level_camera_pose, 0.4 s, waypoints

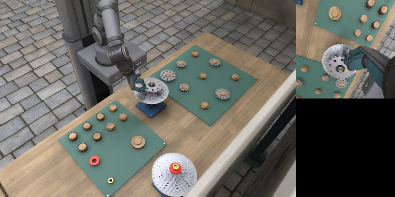R 1 725 687, 81 51 28, -48 86 -15, 0, tips 16 54 94, 17 59 105, 4 61 106. Base. Camera 892, 1 77 64, 100 -1 0
R500681422581551528452586485000t500500500i500500500m500500500 B500500500

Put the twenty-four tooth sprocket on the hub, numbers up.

R500682421582549529453587486000t500505497i500491498m500497499
